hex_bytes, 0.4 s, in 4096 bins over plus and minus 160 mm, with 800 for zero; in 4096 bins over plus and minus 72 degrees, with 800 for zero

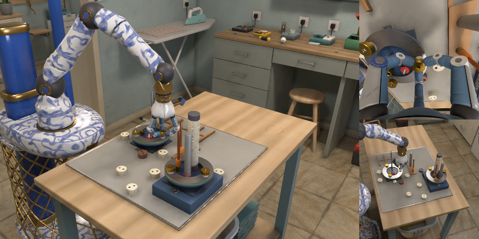R -56 640 1157, -2 100 7, 14 7 -99, 20, tips 0 -18 132, 16 8 132, -16 8 132. Base. Camera 1538, 1 45 90, 100 -1 0

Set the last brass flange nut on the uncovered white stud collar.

80280B826807837BB6F5F8008207F27CF7E97DD82D7E67D9800800800
